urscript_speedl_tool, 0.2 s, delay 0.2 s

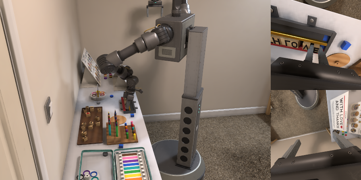R 163 317 2191, 0 100 0, -99 0 -12, 110. L -69 892 1611, -21 98 -3, 13 0 -99, 17. Base. Camera 1706, 0 42 91, 100 1 0

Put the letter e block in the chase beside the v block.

speedl(in_tool([0.000, 0.000, 0.000, 0.00, 0.00, 0.00]), a=5) # right
rq_move(0) # right
speedl(in_tool([0.007, -0.021, 0.008, 0.00, 0.00, 0.00]), a=5) # left
rq_move(255) # left
set_base([0.000, 0.000, 0.00])
